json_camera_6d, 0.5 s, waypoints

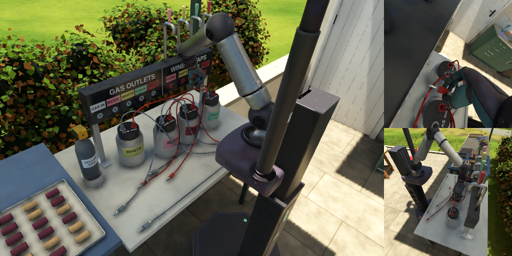R 9 -229 1400, -20 81 56, 79 -20 58, 10, tips 14 34 124, 24 59 126, 6 59 125, -10 43 56, -22 42 51. Base. Camera 993, 5 -78 -62
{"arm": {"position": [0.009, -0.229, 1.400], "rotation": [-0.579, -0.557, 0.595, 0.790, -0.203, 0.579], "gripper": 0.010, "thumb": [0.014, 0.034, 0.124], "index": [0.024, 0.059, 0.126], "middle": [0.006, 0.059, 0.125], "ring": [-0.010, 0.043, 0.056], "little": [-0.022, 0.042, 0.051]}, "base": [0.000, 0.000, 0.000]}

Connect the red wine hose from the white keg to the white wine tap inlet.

{"arm": {"position": [-0.005, -0.241, 1.410], "rotation": [-0.581, -0.555, 0.595, 0.790, -0.207, 0.577], "gripper": 0.000, "thumb": [0.018, 0.061, 0.113], "index": [0.021, 0.044, 0.120], "middle": [0.005, 0.047, 0.120], "ring": [-0.010, 0.044, 0.055], "little": [-0.021, 0.041, 0.052]}, "base": [0.000, 0.000, 0.000]}
